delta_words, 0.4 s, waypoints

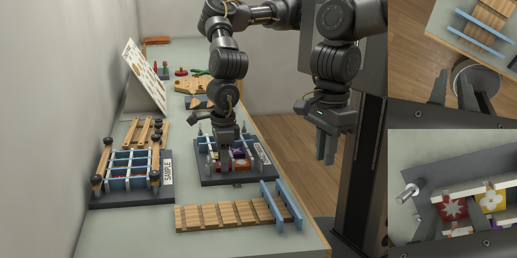R 64 509 949, 0 100 0, -8 0 100, 43. L 268 381 722, 0 100 0, -33 0 94, 17. Base. Camera 1304, -1 39 92, 100 4 0

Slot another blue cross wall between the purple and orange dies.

R down 1 tipaway 0 open 50 L right 0
